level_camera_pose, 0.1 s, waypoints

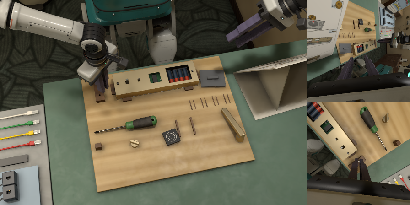R -137 1027 572, 0 100 0, -55 0 -84, 8. L 278 912 680, -69 71 -15, -69 -70 -15, 43. Base. Camera 1904, 2 89 45, 100 -3 0
R466757393500600500445500416008 L569728420431571485431430485043 B500500500

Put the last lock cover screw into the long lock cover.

R482754397500600500446500416000
